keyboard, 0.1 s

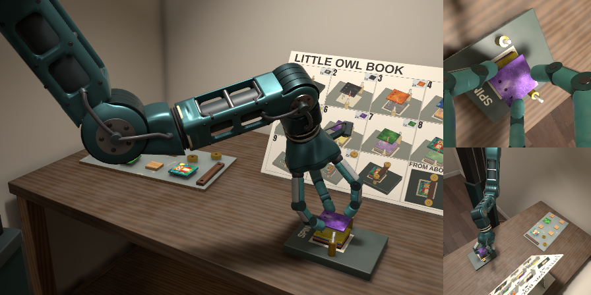R 200 412 694, 39 90 -21, -2 -22 -98, 47, tips 0 -35 152, 23 13 150, -30 17 152. Base. Camera 1330, 1 39 92, 100 -2 0

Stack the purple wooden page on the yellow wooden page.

> f1 x15
